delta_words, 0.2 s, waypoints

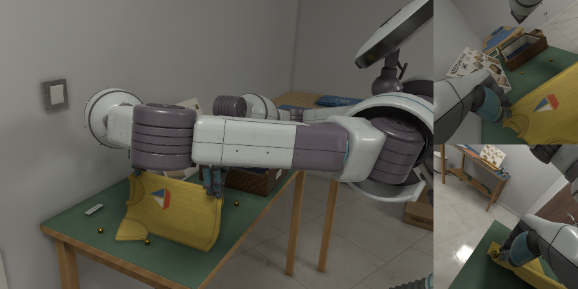R 14 490 953, 1 100 0, -47 0 -88, 0, tips 23 48 154, 31 63 155, 10 62 153. L -241 491 1097, 0 100 1, -48 1 -88, 0, tips 22 -46 154, 30 -64 155, 7 -60 153. Base. Camera 637, 1 34 94, 100 -3 0

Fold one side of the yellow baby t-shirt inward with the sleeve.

R left 7 up 7 near 11 tipaway 0 open 1t505545476i496468483m497488493 L left 6 up 7 near 12 tipaway 0t505452475i498533483m500512493 B500500500
